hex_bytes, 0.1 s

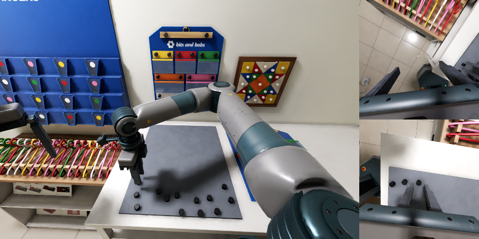R -157 495 350, 0 100 -1, 4 1 100, 32. L -445 328 273, 0 100 0, 82 0 57, 128. Base. Head -35 33. Camera 1346, 0 55 84, 100 0 0

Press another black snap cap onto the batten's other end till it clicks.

800800800800800800BFE800800800800800800000800800800800800
